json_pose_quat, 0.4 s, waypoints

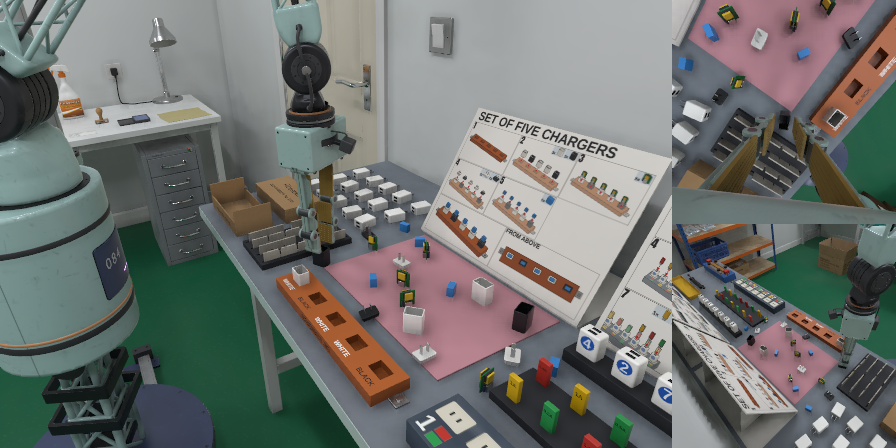R 568 -12 62, 0 0 -100, -61 -79 0, 37. Base. Camera 573 -895 536, 3 89 -45, 100 -6 -5
{"arm": {"position": [0.568, -0.012, 0.062], "rotation": [0.000, 0.947, -0.321, 0.001], "gripper": 0.037}, "base": [0.000, 0.000, 0.000]}

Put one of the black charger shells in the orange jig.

{"arm": {"position": [0.567, -0.012, 0.041]}}
